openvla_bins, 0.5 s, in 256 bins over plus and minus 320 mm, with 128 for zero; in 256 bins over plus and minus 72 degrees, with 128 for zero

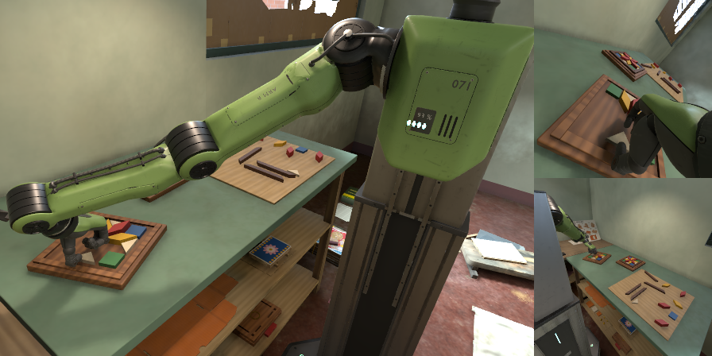R -398 170 764, -9 87 48, 25 -45 86, 17, tips 17 24 107, 17 69 108, 6 43 74, -10 40 66. Base. Camera 572, 9 -88 -47

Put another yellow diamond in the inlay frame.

111 115 135 134 95 132 45 128 128 128 128 128 128 128 128 128 128 128 128 128 128 128
